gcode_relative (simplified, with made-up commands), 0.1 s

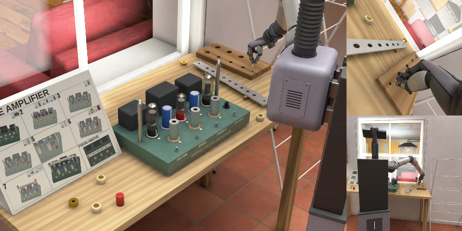R 330 -615 75, 0 0 -100, 98 -17 1, 0, tips 13 32 105, 20 41 105, 5 44 105, -8 34 54. Base. Camera -132 1366 1080, 32 -78 -54, -92 -39 2

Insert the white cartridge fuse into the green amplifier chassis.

G4 P0
